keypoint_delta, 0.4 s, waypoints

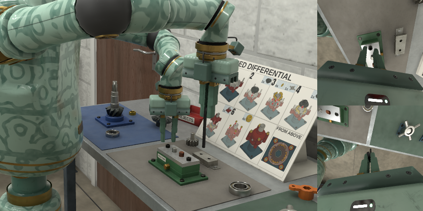R 116 291 986, 0 100 1, 83 1 -56, 5. L 42 456 1274, 0 100 0, 100 0 9, 19. Base. Camera 540, 1 27 96, 100 -3 0

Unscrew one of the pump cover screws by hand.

R504500474510500501489499495 L500500500501500501501500500 B500500500
